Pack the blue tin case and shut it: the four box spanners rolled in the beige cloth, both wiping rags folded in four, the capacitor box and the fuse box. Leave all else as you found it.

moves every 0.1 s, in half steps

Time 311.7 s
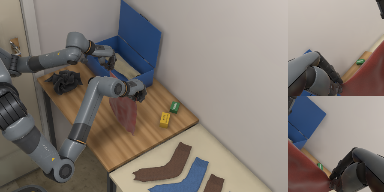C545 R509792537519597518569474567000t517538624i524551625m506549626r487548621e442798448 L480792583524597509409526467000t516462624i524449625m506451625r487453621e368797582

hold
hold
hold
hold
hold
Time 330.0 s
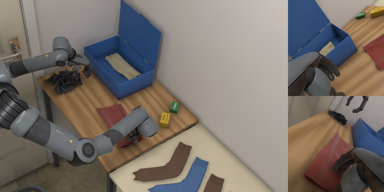C545 R506857535497600506453493588046t517515623i526578625m506578625r485578621e462782455 L444826603493600495416491447037t516480623i526427625m506427625r485427621e343804576

R498508500
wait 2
R500502500
Rt500504500i500497500m500497500r500497500
R498502502t500506500i500495500m500495500r500495500
R497504504502500502500m500495500
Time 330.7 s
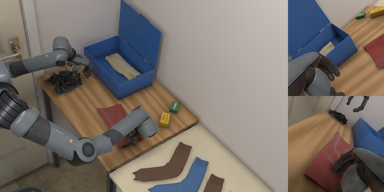C545 R506858535497600506453493588043t517517623i526575625m506576625r485576621e462782455 L444826603493600495416491447037t516480623i526427625m506427625r485427621e343804576

R497504506i500495500m500495500r500495500
R497504506504500503500t500504500i500495500m500495500r500495500
R497504506t500504500i500495500m500495500r500495500
R495506505t500505500i500495500m500495500r500495500
R495506507504500503500i500495500m500495500r500495500
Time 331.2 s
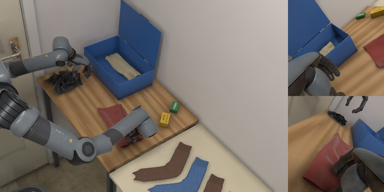C545 R505858536496600508453492588033t516518624i525568625m506568625r485569621e462783456 L444826602493600495416491447037t516480623i526427625m506427625r485427621e343804576

R495506507t501506500i500495500m500495500r500495500
R495506507504500503500i500495500m500495500r500495500
R495506507t501507500i500495500m500495500r500494500
R495506507504500503500t501507500i500495500m500495500r500494500
R494508509t501508500i500495500m500494500r501494500
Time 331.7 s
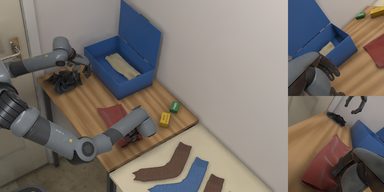C545 R504857538495599509453490588023t516522624i525561625m506561625r486560621e461783456 L444826602493600495416491447037t516480623i526427625m506427625r485427621e343804576

R495508507504500503500t500508500i500495500m500494500r501494500
R495508507t500509500i500495500m500494500r501494500
R495508507506500503500t500509499i499495500m500494500r501494500
R494508509t501510499i499494500m500494500r501494500
Rt501510499i499494499m500494499r501494499
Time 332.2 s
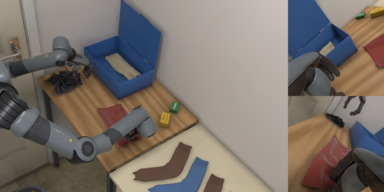C545 R503858539494599512453487588007t516530624i524553625m506552625r487551622e461783457 L444826602493600495416491447037t516480623i526427625m506427625r485427621e343804576

Ri499494499
Rt500507500m500497500
Rt500508499
Rt500507499
R498500502t502515495i499492497m500495497
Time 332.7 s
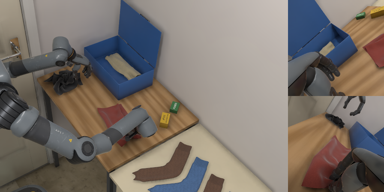C545 R503857540494599512453487587000t516533625i524551625m506550626r487547621e461783457 L444826602493600495416491447037t516480623i526427625m506427625r485427621e343804576

R498492502498500500500t503526490i499486494m500492495
R499480504t504533485i498481491m500489493
R499472504496500497500m500489494e510488488
R495468507496500497500
R494470509496500497500
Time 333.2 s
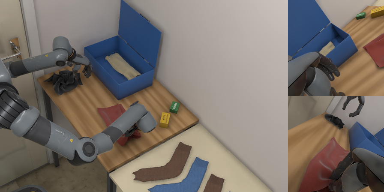C545 R503852541495599509453490588000t516535624i524550625m506550626r487547621e462782455 L444826603493600495416491447037t516480623i526427625m506427625r485427621e343804576

R494472513
R493474515498500500500
R491474517496500499500
R489474516
R489478518498500498500
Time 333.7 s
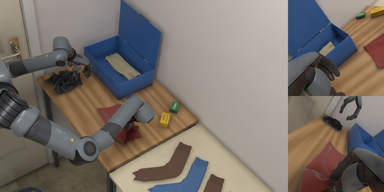C545 R501845545496600507453493588000t516535624i524550625m506550626r487547621e464780454 L444826603493600495416491447037t516480623i526427625m506427625r485427621e343804576

R488482520496500497500
R486482524
R486484524496500499500
R488488520
R491490515498500498500
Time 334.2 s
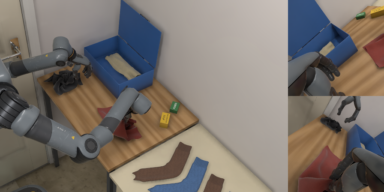C545 R497840551498600504453496588000t516535624i524550625m506550626r487547621e464779457 L444826603493600495416491447037t516480623i526427625m506427625r485427621e343804576

hold
hold
R500500500
hold
R500500500
R503504494502500502500
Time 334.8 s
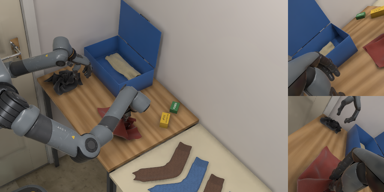C545 R497840551499600503453497588000t516535624i524550625m506550626r487547621e464779457 L444826603493600495416491447037t516480623i526427625m506427625r485427621e343804576

R506506487504500503500
R512508480504500503500
R515510474506500503500
R515512472506500503500
R513514474506500503500
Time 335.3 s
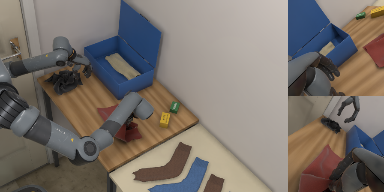C545 R500842546496600507453492588000t516535624i524550625m506550626r487547621e464780454 L444826603493600495416491447037t516480623i526427625m506427625r485427621e343804576

R512516476506500503500
R512518478506500503500
R510518479506500503500
R510520477506500503500
R510522477506500503500
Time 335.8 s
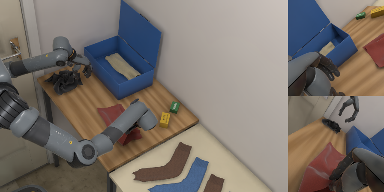C545 R503847541493599512453486587000t516535624i524550625m506550626r487547621e462782452 L444826603493600495416491447037t516480623i526427625m506427625r485427621e343804576

R510522479506500503500
R510522479506500503500
R507522481
R505518485504500501500
R504514489
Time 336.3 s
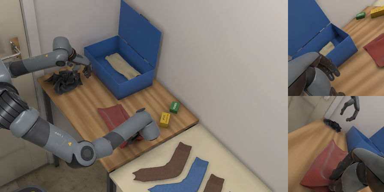C545 R505853535491598518454480586000t516535624i524550625m506550626r487547621e461783452 L444826603493600495416491447037t516480623i526427625m506427625r485427621e343804576

R503508492
hold
hold
hold
hold
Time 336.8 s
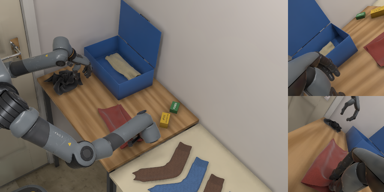C545 R505854534491598518454480586000t516535624i524550625m506550626r487547621e461783452 L444826603493600495416491447037t516480623i526427625m506427625r485427621e343804576

hold
hold
hold
Rt504529488i499485494m500491495r500502501
R500498498498500500500t502512495i500501499m500505499r499508501
R502498498496500499500t501491499i502520501m500518500r498525501
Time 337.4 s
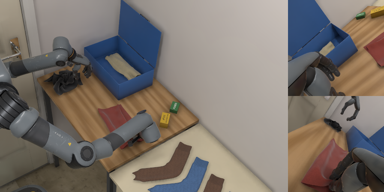C545 R506854534491598517454481587000t517536624i524552625m506553625r487552621e461783452 L444826603493600495416491447037t516480623i526427625m506427625r485427621e343804576

R502496498496500497500t500480500i503527500m500524499r498528500
R502496498494500497500t500475500i502526499m500520499r498521500
R503496496494500497500t500485500i501514499m500513499r499511499
R504496499494500497500t500495500
R504498499494500497500
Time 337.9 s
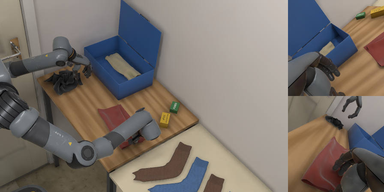C545 R507853533494599512454486587047t517515624i526579624m506578625r485578621e462782451 L444826603493600495416491447037t516480623i526427625m506427625r485427621e343804576

R504496499t500501500i500499500
R504496499496500497500
R504494499494500497500
R504496499494500497500
R504496499494500497500
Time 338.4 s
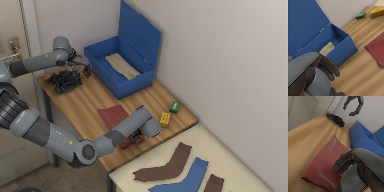C545 R508852533496600508453491588046t517516623i526578624m506578625r485579621e463781452 L444826603493600495416491447037t516480623i526427625m506427625r485427621e343804576

R504496499494500497500
hold
R500498498496500499500
hold
hold
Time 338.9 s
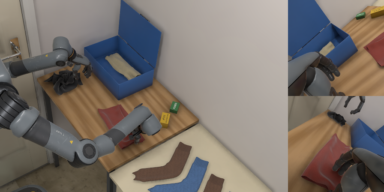C545 R508852532497600504453495588046t517516623i526578624m506578625r485579621e463780452 L444826603493600495416491447037t516480623i526427625m506427625r485427621e343804576

hold
R502502502
R501506504500498498500
R501510508
R502512511498498500500
R502512513
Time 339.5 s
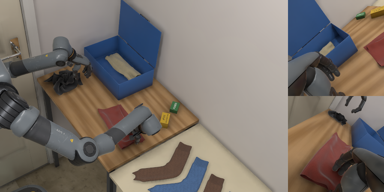C545 R509854534498600504452496588046t517516623i526578624m506578625r485579621e464780455 L444826603493600495416491447037t516480623i526427625m506427625r485427621e343804576

R500514510498498498500
R499516504
R500516502
R500514500
R500508500
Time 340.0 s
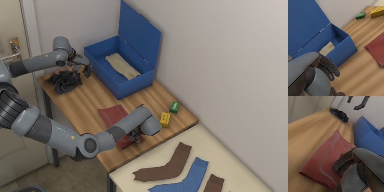C545 R509858535499600503451497587046t517516623i526578624m506578625r485579621e463781459 L444826603493600495416491447037t516480623i526427625m506427625r485427621e343804576

R500504500
hold
hold
R500502502498500500500
hold
R498502502498500500500
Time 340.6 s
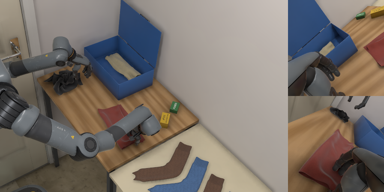C545 R509858535499600502451497587046t517516623i526578624m506578624r485579621e463781459 L444826603493600495416491447037t516480623i526427625m506427625r485427621e343804576

R498504500496500499500
R500504500i500501500
hold
hold
R498504502t500504500i500496500m500496500r500496500
R497504504t500505500r500495500
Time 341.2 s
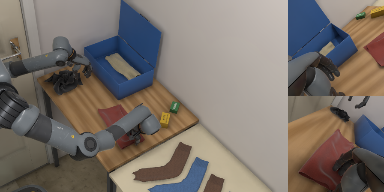C545 R509858536499600501451499587044t517516623i526577624m506577624r485578621e463781459 L444826603493600495416491447037t516480623i526427625m506427625r485427621e343804576

R497504506500500500500i500496500m500496500
R497504504t500504500i500496500m500496500r500495500
R497504504t500504500i500496500m500496500r500495500
R497504504i500496500m500496500r500495500
R497502504t500504500i500497501m500496501r500495500
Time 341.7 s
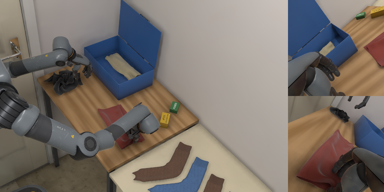C545 R508858537499600502451498587032t517522624i526571624m506571624r485571621e463781460 L444826603493600495416491447037t516480623i526427625m506427625r485427621e343804576

R497504504500500500500t500504500i500497501m500496501r500495500
R497504506t500504500i500496500m500496500r500495500
R497504506t500504500i500495500m500495500r500495500
R499504504t500504500i500495500m500495500r500495500
R499504504t500505500i500496500r500495500
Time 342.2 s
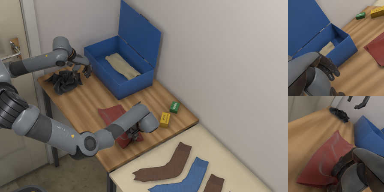C545 R507858538499600502451498587022t517526624i525564625m506564624r486563621e463781461 L444826603493600495416491447037t516480623i526427625m506427625r485427621e343804576

R497504504t500505500i500495500m500495500r500495500
R497504504t500505500i500495500m500495500r500495500
R497504506t500505500i500495500m500495500r500495500
R497504504t500505500i499495500m500495500r500495500
R498504502t500505500i500495500m500495500r500495500
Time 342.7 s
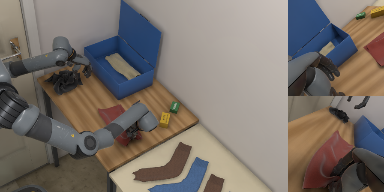C545 R506858540499600502451498587007t517533624i524556625m506557625r487555621e463781461 L444826603493600495416491447037t516480623i526427625m506427625r485427621e343804576

R500504500502500500500t500506500i500495500m500495500r500495500
Rt500506500i499494500m500495500r500495500
Rt500507500i499494499m500494500r500495500
Rt500503499m500494500
R500504500t501510497i499494498m500497498
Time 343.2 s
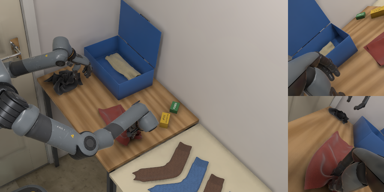C545 R506858540499600503451497587000t517535625i524552626m506552626r487549622e463781461 L444826602493600495416491447037t516480623i526427625m506427625r485427621e343804576

R498498500t502523492i499487495m500494496
R498492500t504533487i499482493m500492495e506494491 L502500500
R498482502t504536485i498481492m500490495
R499476504
R497476506
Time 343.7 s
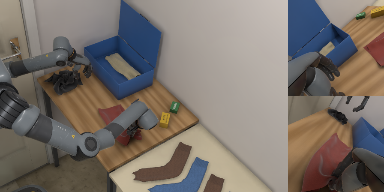C545 R506854541499600503451497587000t516536625i524551625m506552625r487548622e464780459 L444826603493600495416491447037t516480623i526427625m506427625r485427621e343804576

R495476507i498481491
R495476507498500500500m500489494
R495478507t504535484
R494478509
R494480509
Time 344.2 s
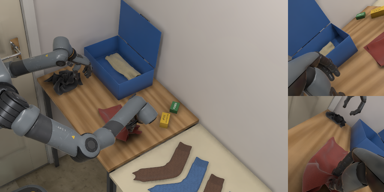C545 R504848543499600502451498587000t517537625i524552625m506552626r487548622e464779457 L444826603493600495416491447037t516480623i526427625m506427625r485427621e343804576

R497484508
R497488506
hold
hold
hold
R497494504
